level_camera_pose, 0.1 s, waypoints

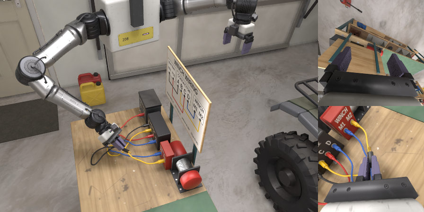R -160 921 738, 67 65 -37, -49 0 -87, 8. L 331 519 956, -1 100 -4, 55 -3 -84, 94. Base. Camera 1026, 1 67 74, 100 -1 0
R460730435567565463451500413008 L583630489499600496555497416094 B500500500

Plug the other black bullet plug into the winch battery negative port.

R460730446572565474466500406000
